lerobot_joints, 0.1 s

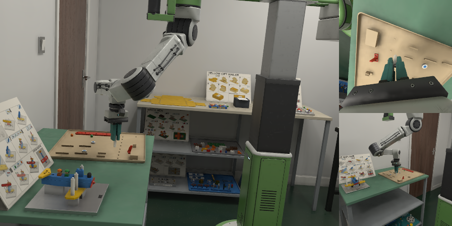R joints -69 61 120 122 -50 -84 -7, 588 -24 87, 0 0 -100, 84 54 0, 11. Torso joints 606. Base. Camera 383 1546 528, -2 -98 -20, -100 0 7
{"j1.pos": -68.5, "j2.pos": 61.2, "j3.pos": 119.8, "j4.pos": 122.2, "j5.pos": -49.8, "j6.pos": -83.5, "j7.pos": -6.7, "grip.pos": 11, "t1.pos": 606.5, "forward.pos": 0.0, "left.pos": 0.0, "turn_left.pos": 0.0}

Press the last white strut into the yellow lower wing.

{"j1.pos": -76.2, "j2.pos": 67.9, "j3.pos": 121.0, "j4.pos": 121.0, "j5.pos": -54.3, "j6.pos": -77.5, "j7.pos": 2.6, "grip.pos": 0, "t1.pos": 606.5, "forward.pos": -0.1, "left.pos": 0.0, "turn_left.pos": 0.0}
